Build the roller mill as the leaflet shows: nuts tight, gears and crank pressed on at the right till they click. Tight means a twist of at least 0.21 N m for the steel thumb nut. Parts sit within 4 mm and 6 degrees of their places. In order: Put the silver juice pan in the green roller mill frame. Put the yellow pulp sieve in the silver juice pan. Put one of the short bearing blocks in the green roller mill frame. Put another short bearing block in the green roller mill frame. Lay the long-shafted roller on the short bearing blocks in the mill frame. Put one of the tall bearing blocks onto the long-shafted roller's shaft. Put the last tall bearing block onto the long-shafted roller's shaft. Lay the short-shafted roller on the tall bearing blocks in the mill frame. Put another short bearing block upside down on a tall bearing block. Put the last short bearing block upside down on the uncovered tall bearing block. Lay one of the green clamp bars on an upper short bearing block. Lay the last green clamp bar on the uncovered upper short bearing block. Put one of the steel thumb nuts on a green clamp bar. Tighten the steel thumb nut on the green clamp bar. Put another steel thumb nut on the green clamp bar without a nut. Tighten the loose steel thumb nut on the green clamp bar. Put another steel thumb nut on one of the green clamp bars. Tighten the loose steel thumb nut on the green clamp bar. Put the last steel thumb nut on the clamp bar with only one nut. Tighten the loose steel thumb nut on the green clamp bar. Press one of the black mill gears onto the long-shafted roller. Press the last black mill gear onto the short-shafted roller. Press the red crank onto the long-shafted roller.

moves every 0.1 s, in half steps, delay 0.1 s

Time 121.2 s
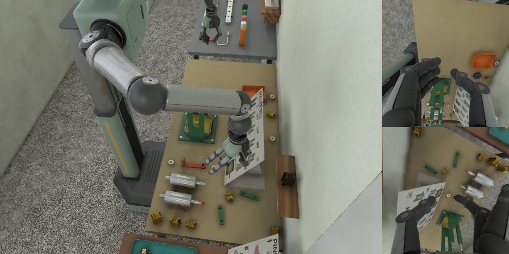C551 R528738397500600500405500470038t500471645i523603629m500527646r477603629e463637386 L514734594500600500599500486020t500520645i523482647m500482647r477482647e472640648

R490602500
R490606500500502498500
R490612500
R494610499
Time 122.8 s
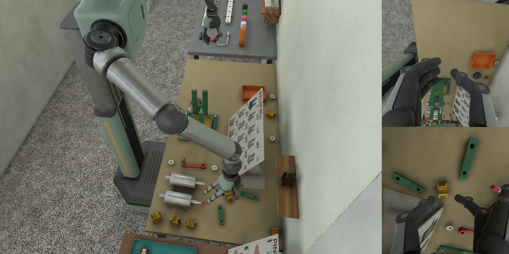C551 R525798396500600500404500471038t500471645i523603629m500527646r477603629e473672399 L514734594500600500599500486020t500520645i523482647m500482647r477482647e472639648

hold
R498504500
hold
hold
hold
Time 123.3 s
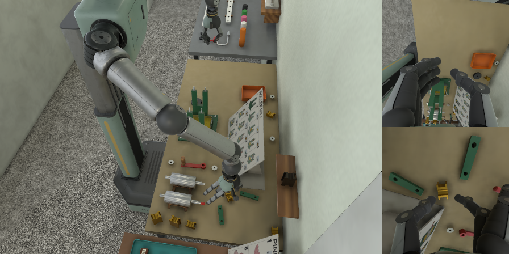C551 R525799396500600500404500471038t500471645i523603629m500527646r477603629e473673400 L514734594500600500599500486020t500520645i523482647m500482647r477482647e472639648

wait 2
R502512502
R505526503
R503534504
R500532500
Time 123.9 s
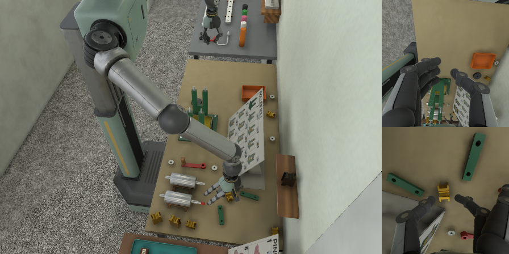C551 R526804397500600500404500471038t500471645i523603629m500527646r477603629e474677404 L514734594500600500599500486020t500520645i523482647m500482647r477482647e472639648

R500532502
R498528500
R498518500
hold
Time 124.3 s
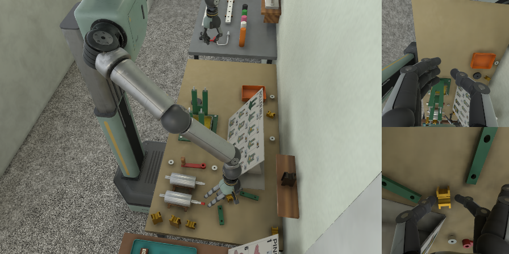C551 R526809396500600500404500471038t500471645i523603629m500527646r477603629e475682408 L514734594500600500599500486020t500520645i523482647m500482647r477482647e472639648

hold
hold
Rt500504500m500497500
Rt500507500m500494500
Rt500510500m500490500
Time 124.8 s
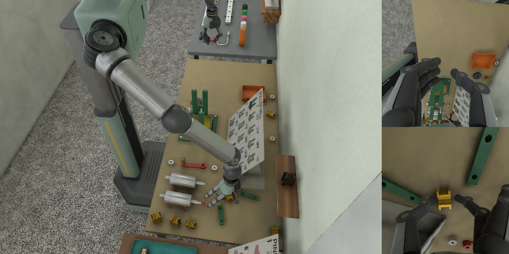C551 R526809397500600500404500471033t500474645i523603629m500524646r477603629e475682408 L514734594500600500599500486020t500520645i523482647m500482647r477482647e472639648

Rt500502499m500497499r500499501
Rt500508498i500497502m500489497r500496503
Rt500513495i500494505m500482493r500494505
Rt500517494i500494505m500476490r500494505
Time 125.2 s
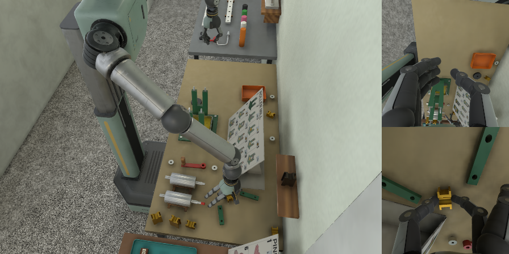C551 R526809397500600500404500471021t500479644i523600631m500517645r477599632e475682408 L514734594500600500599500486020t500520645i523482647m500482647r477482647e472639648

Rt500516494i500494505r500494505
Rt500516494i500494505r500494505
Ri500493505r500493505
Ri500493504r500493504
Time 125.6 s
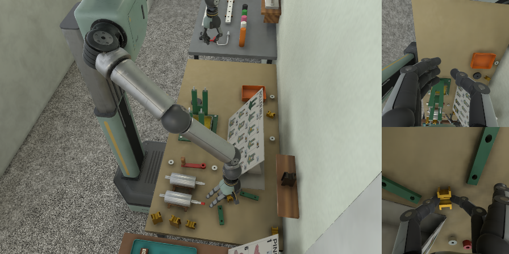C551 R526809397500600500404500471019t500480644i523593637m500517645r477593637e475682408 L514734594500600500599500486020t500520645i523482647m500482647r477482647e472639648

Ri500494504r500495504
Ri500493504r500494504
R498488500i500493504r500494504
R498464500i500495503r500497501
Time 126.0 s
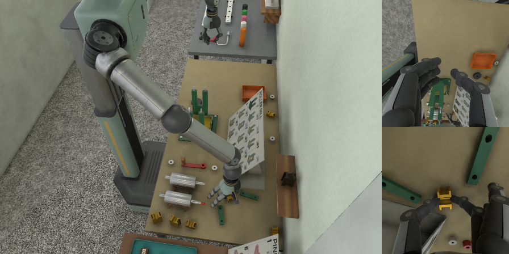C551 R526808397500600500404500471019t500480644i523584642m500517645r477585642e475681407 L514734594500600500599500486020t500520645i523482647m500482647r477482647e472639648

R498436500500502500500i500496502
R494412501500506500500r500500499
R486400512500522500500r500496502
R474398530502546500500i500498501r500494503
